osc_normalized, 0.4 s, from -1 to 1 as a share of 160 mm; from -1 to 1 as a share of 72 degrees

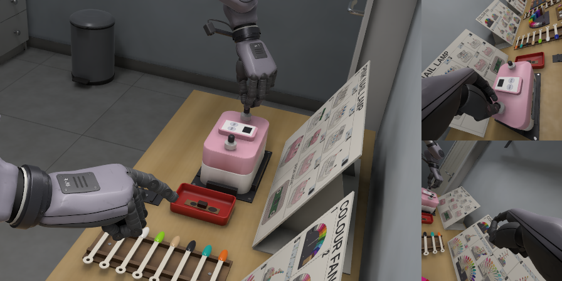R 329 -200 293, 35 33 -88, 64 60 48, 0, tips 32 78 95, 26 110 122, 5 41 64, -11 37 59, -27 36 54. L 323 462 149, 0 0 -100, -72 70 0, 4, tips 15 -37 124, 21 -57 125, 5 -55 125, -11 -40 66, -27 -37 59. Base. Camera 539 -686 759, -21 82 -53, 95 30 10

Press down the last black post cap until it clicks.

[0.000, 0.000, 0.000, 0.000, 0.000, 0.000, 1.00, 0.000, 0.000, 0.000, 0.000, 0.000, 0.000, 0.000, 0.000, 0.000, 0.000, 0.000, 0.000, 0.000, 0.000, 0.000, 0.000, 0.000, 0.000, 0.000, 0.000, 0.000, 1.00, 0.000, -0.023, 0.000, -0.003, 0.035, 0.001, 0.000, 0.015, 0.001, 0.000, 0.000, 0.000, 0.000, 0.000, 0.000, 0.000, 0.000, 0.000]
